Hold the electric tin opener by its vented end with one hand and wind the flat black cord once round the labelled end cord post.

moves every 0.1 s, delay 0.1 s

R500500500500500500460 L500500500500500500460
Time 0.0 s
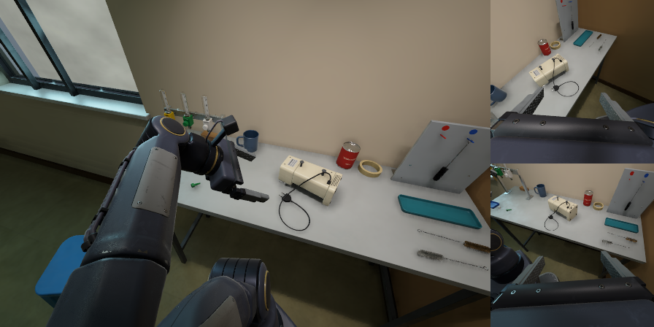C542 R589586256499563577599491509110e540546151 L508588334573563527521516404110e477548241

R500504511500500500460 L503505505499498501460
R500510528499500500460 L509512512497496502460
R500516546499499501460 L515520520495494504460
R501520557499499501460 L518526525494492505460
R500522561499499501460 L520528526494491505460
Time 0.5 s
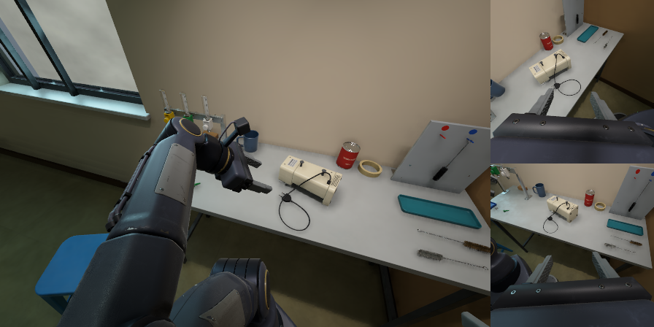C542 R589590267498564577599492509077e547542158 L512593338570566528525513404071e479546245

R500523563499499501460 L520528527494491505465
R500522564499499501460 L520528527494491505500
R500522564499499501471 L519529526493491505500
R499523565499499501500 L519531526493490505500
R500523564 L519531525493490506500
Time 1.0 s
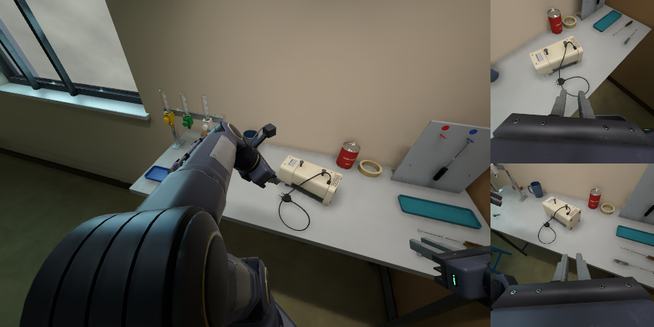C542 R589603303494566574599495512014e566538186 L523609353557577529541504409022e484538261

R500522564500499501500 L518532523494490506500
R500522564499499501500 L517532523495490505500
R499521564499499501500 L516533521496490504500
R499520563 L515534520496491504500
R499520564500500501500 L514536518497491504500
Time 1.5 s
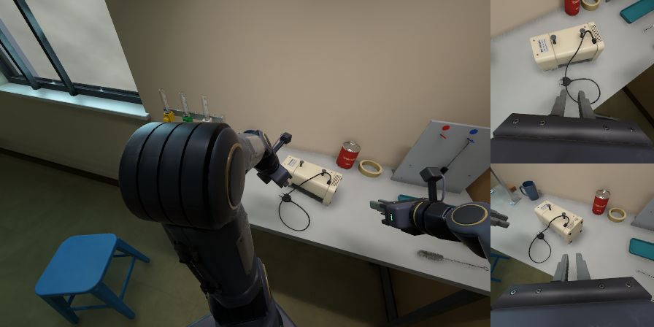C543 R589615337491568573599497514014e575545220 L533627365544585530556499417022e486535283

R498519563499500501500 L512535516497492504500
R498517561 L510534513497492504500
R498515559500499501500 L509531512498493504500
R499511545 L508522509499494502500
R499507528 L505513505499496501500e498509523
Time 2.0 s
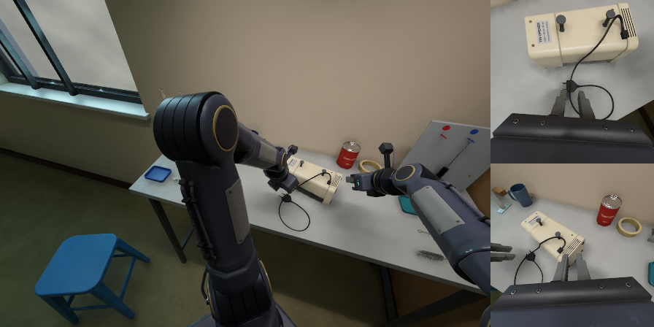C543 R588625369489570571599500516014e574565251 L539646373534589530567500426022e483539308

R499502518 L503509502500497501500e505504513
R500502515 L503508501500498501500e510502510
R500503515500500500500 L502509502499498501500e512502509
R499504517 L502509504499498501500e515502508
R499504519 L502510504500497502500e517502508
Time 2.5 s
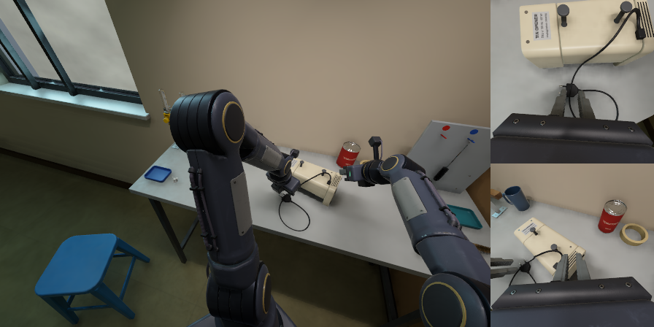C543 R588628379489569571599500516014e572579262 L541651376531590530571499429022e486542316

R499503513500500500500 L502507502e513502507
Le506501504
L499499499500500500500
hold
hold
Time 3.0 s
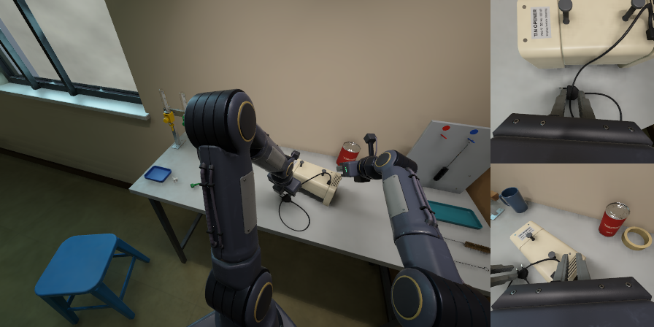C543 R588629384489570571599500516014e570590268 L541654377529591531572500431022e490542319

hold
hold
R499499497 L500499498
R499498496 L500498497
hold
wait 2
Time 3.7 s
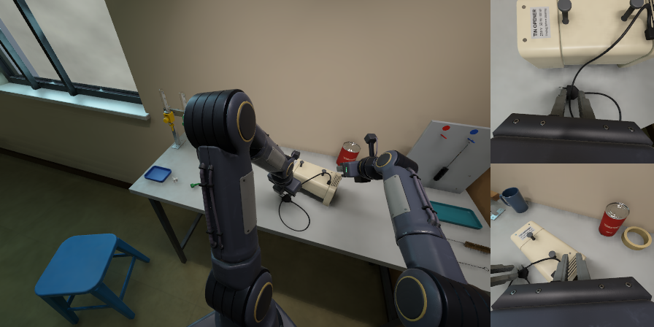C543 R588629384489570571599500516014e570589267 L541654376529591531572500431022e490542318

R499511501501499500500 L502503502501501498500
R499522503502499500500 L504505505502502497500
R499526502 L504508505503502497500
R499518500 L503508504
R499512498 L501509501501501499500e508504509
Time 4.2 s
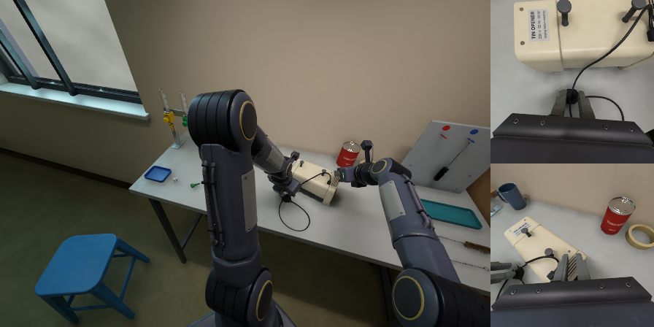C543 R588635385488569572599500517014e571591268 L543655378532589532571500429022e491543321

R499510498 L501508500e508504507
R499506498 L501507499e506504506
L500505500e504503505
L500503500
hold
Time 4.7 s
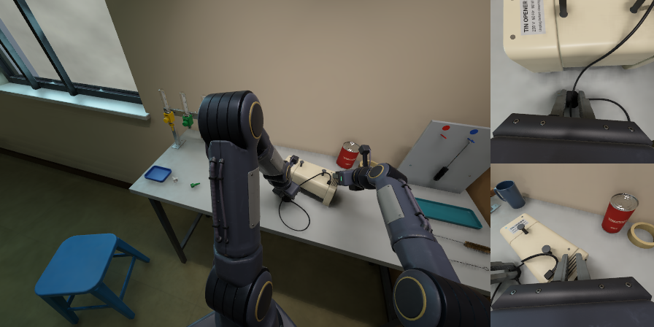C543 R588639385488567573599500516014e572591268 L543660379533588533570500429022e494545325

hold
L500498499500500500496
hold
L500499499
L500499498500500500496
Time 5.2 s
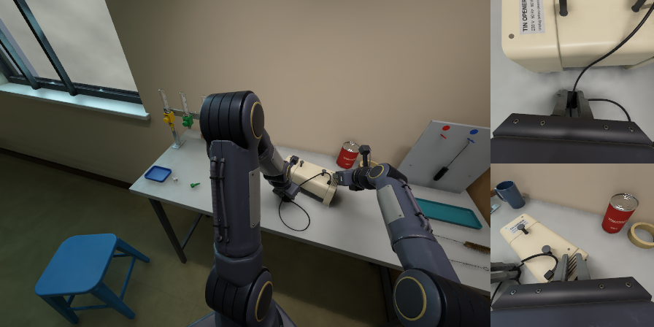C543 R588639385488567573599500516014e572592268 L544661379533588532570500429018e494545325

hold
L499499499500500500496
hold
L500499499500500500497
hold
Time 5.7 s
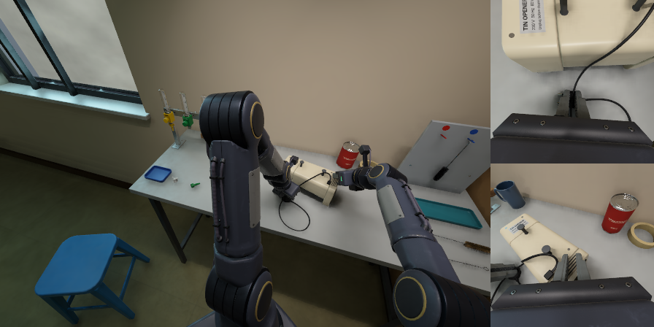C543 R588639385488567573599500516014e572592268 L543661379533589532570500429004e494545325

L500499499501500500497
hold
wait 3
L500499499500500500505
L499498499500501500500
R499508498 L494491498502505502500
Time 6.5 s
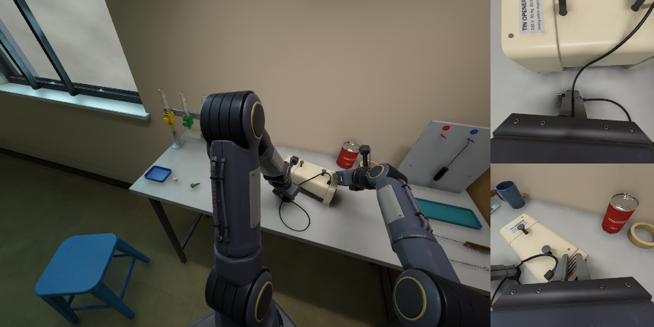C543 R588639385488567573599500516014e572592268 L544661379533588533570500429003e495545325

R499510498 L489483498505511505505
R499511497 L487478498506515506500
R499513497 L486477501506516507500
L485479505506516507500
L486480508506516507500
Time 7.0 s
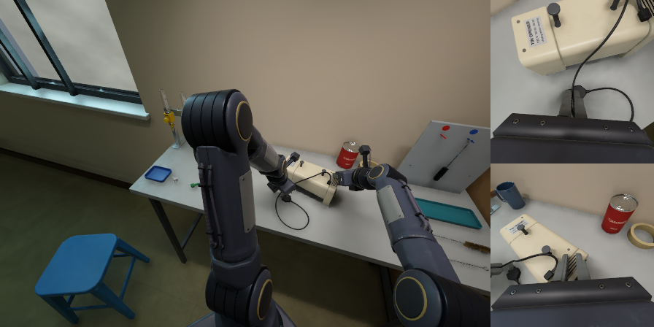C543 R588639386488567574599500516014e572592268 L538653379533589533554511417003e489542318

L488481512506516507500
L492483516507516507500
L494485520507516507500
L496487522506516507500
L499490523506516507500
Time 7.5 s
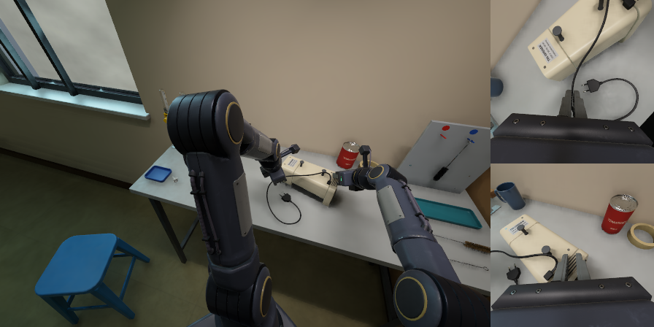C543 R588639386488566574599500516014e572592268 L533644387531589534525527407003e486541315

L501492524506516508500
L504494524507516507500
L506496524507516507500
L507497525506516507500
L508497524506516507500
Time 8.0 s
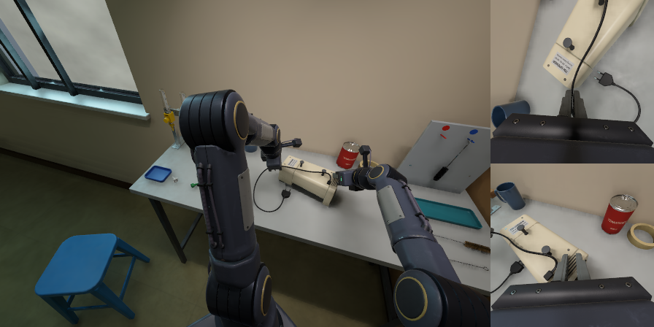C543 R588639386488566574599500516014e572592268 L534640400530589535493539408003e488544321

L511498523506516508500
L513498522506516507500
L515497521506516507500
L515497519506515507500
L519496516506515508500
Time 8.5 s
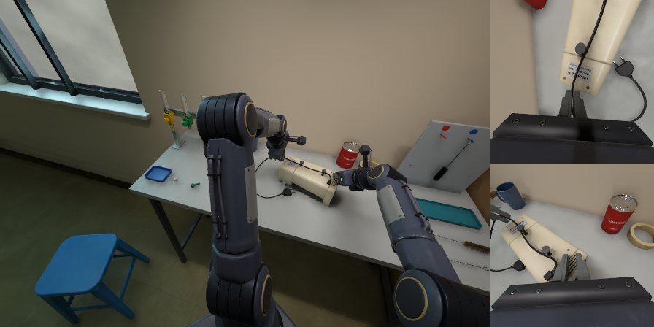C543 R588639386488566574599500516014e572592268 L539639411528589535464544418003e492549331

L521496514506516508500
L524497511506517508500
L524498507506516507500
L526498503506516507500
L526497500506516507500e509508508
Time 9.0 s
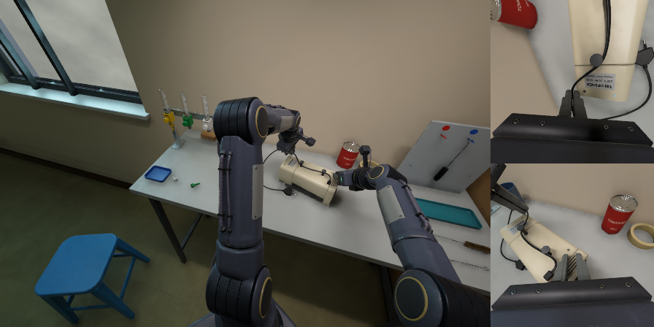C543 R588639386488566574599500516014e572592268 L552638419526589537434544439003e498554337

L526497496506516508500e509506507
L525497494505516508500e510504504
L524497491505515507500
L518497491504512505500
L511497494503507503500
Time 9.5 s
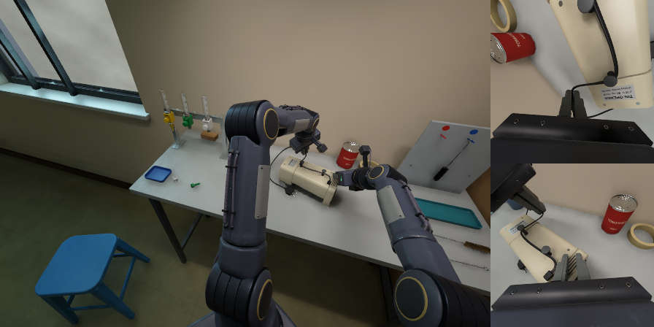C543 R588639386488566574599500516014e572592268 L565637418525589538414538466003e504556339

hold
hold
hold
L504493493
L508486486
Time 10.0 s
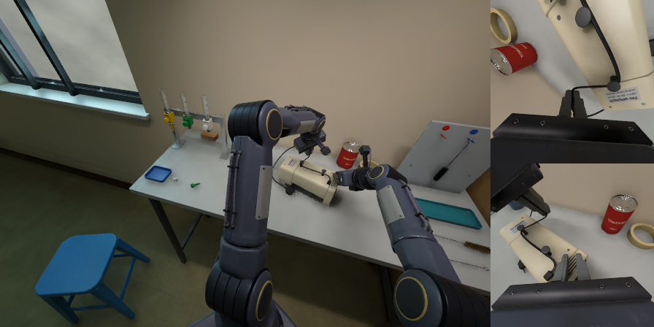C543 R588639386488566574599500516014e572592268 L568637416524589538411536472003e505556339

L509482481
L506484479
L502486477
L499488475
L495490475
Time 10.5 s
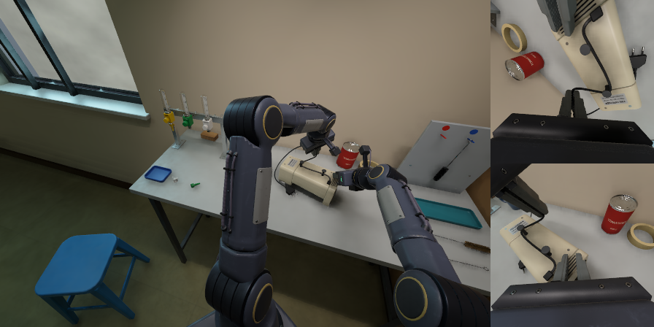C543 R588639386488566574599500516014e572592268 L571629406524589539411536472003e504551333

L491492475
L487494477
L483496479
L480498483
L478501486
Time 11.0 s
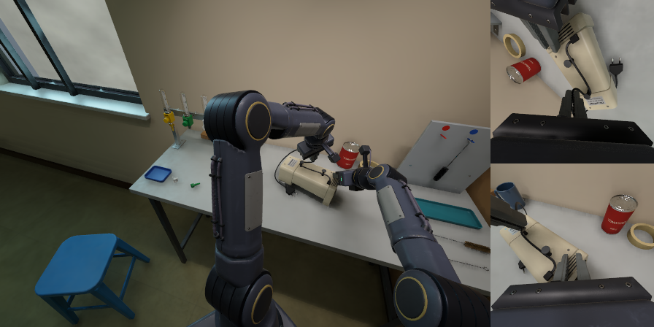C543 R588639386488566574599500516014e572592268 L565627396524589539411537472003e497545324

L477504489499500500500
L475507492
L475509497
L476512501
L479513507
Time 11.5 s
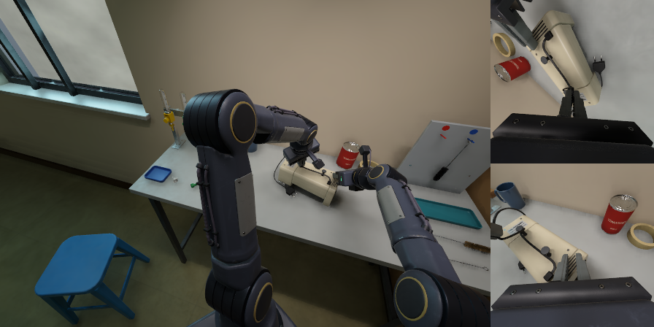C543 R588639386488566574599500516014e572592268 L552630392525589539411537472003e490542319

L482514510
L484514513
L488511513
L494506508
L498502502
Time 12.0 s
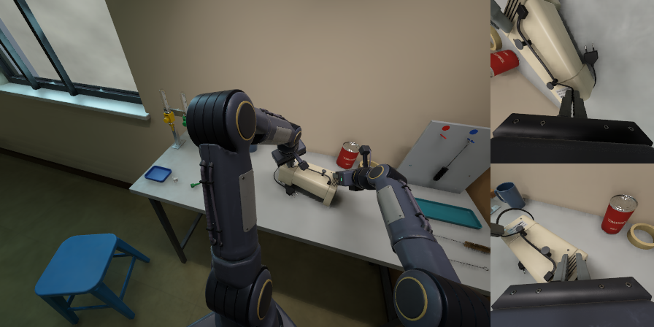C543 R588639386488566574599500516014e572592268 L545637398525589538411537472003e491543321

R499513496
hold
hold
L499499499500500500519
hold
hold
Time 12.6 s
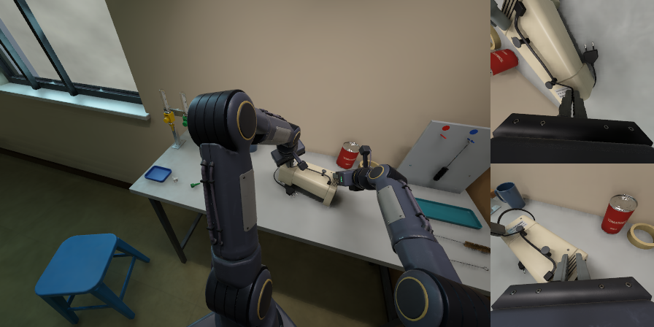C543 R588639386488566574599500516014e572591268 L544637398525589538411537472003e491544322

hold
hold
hold
L500498499
L498490495
